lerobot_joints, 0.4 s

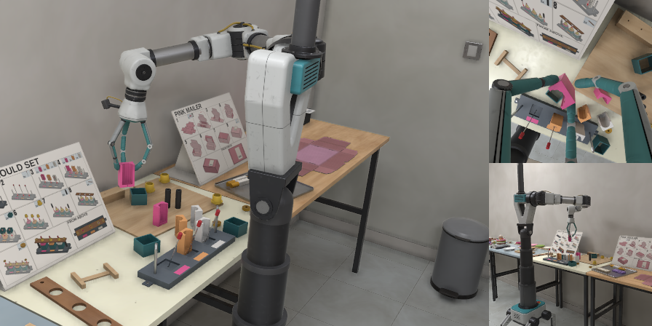R joints 86 50 -98 100 -97 73 -24, 516 -168 1042, 10 7 -99, -24 -97 -9, 36, tips 0 -28 199, 13 7 196, -25 16 199. Torso joints 538. Base. Camera -386 1265 1705, 32 -88 -35, -92 -38 9
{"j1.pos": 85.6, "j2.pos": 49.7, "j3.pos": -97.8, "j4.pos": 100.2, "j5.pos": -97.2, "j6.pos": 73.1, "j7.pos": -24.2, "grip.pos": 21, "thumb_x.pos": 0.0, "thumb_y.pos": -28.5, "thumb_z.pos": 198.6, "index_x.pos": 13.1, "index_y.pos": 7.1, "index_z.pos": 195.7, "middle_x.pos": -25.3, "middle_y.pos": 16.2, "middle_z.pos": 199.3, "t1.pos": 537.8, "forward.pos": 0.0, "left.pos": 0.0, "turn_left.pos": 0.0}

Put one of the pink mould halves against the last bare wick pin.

{"j1.pos": 79.7, "j2.pos": 48.4, "j3.pos": -101.3, "j4.pos": 110.6, "j5.pos": -104.8, "j6.pos": 68.4, "j7.pos": -30.3, "grip.pos": 12, "thumb_x.pos": 0.0, "thumb_y.pos": -19.1, "thumb_z.pos": 196.8, "index_x.pos": 12.8, "index_y.pos": 6.9, "index_z.pos": 195.6, "middle_x.pos": -15.4, "middle_y.pos": 3.1, "middle_z.pos": 195.7, "t1.pos": 537.8, "forward.pos": 0.1, "left.pos": -0.1, "turn_left.pos": 0.0}
